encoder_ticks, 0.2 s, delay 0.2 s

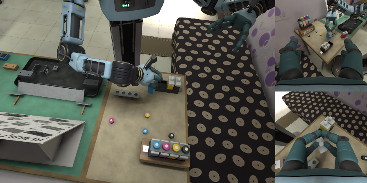R joints 42 24 -38 95 89 -89 32, 442 1 153, -22 72 -66, 96 30 0, 0, tips 19 -6 130, 19 7 130, -19 14 131, -19 -14 131. L joints -2 53 29 115 -64 86 -138, 421 279 290, 32 -85 -41, -94 -35 1, 112, tips 19 66 131, 19 -66 131, -19 -66 131, -19 66 131. Torso joints 707. Base. Camera 785 -204 679, -48 17 -86, 29 96 3
2522,2322,1611,3132,3058,1040,2416,0,19,-6,130,19,7,130,-19,14,131,-19,-14,131,2028,2648,2374,3351,1323,3021,483,112,19,66,131,19,-66,131,-19,-66,131,-19,66,131,707,0,0,2048

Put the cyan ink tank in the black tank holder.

2584,2214,1536,3026,3092,948,2290,0,19,-4,130,19,4,129,-19,9,129,-19,-8,129,2028,2648,2375,3352,1323,3021,483,112,19,66,131,19,-66,131,-19,-66,131,-19,66,131,707,0,0,2048
